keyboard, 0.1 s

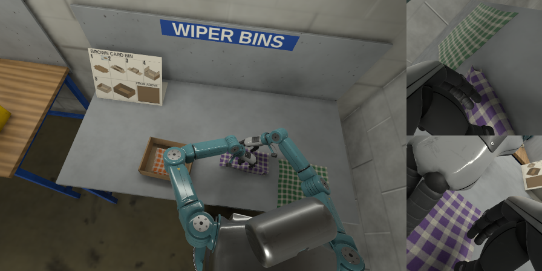R 299 1107 468, -2 100 0, -98 -2 21, 37, tips 15 21 124, 21 73 126, 4 73 126. L 279 1109 378, 1 100 -1, -99 1 15, 37, tips 15 -21 125, 21 -73 126, 4 -73 125. Base. Camera 1978, 4 90 44, 100 -5 0

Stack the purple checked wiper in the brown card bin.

R> f7 L> f8
